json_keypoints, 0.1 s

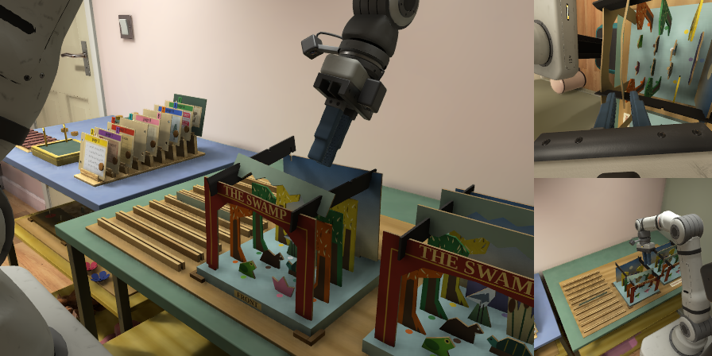R 497 -54 227, -48 7 -87, 87 19 -47, 20. Base. Camera 21 -421 411, 67 66 -34, 70 -71 -1
{"arm": {"points": [554.8, -62.0, 331.9, 479.4, -57.2, 236.6, 514.0, -49.8, 218.0]}, "base": [0.0, 0.0, 0.000]}

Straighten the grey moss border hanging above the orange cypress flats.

{"arm": {"points": [550.6, -67.1, 318.0, 472.6, -62.8, 224.7, 506.7, -55.0, 205.2]}, "base": [0.1, 0.0, 0.000]}
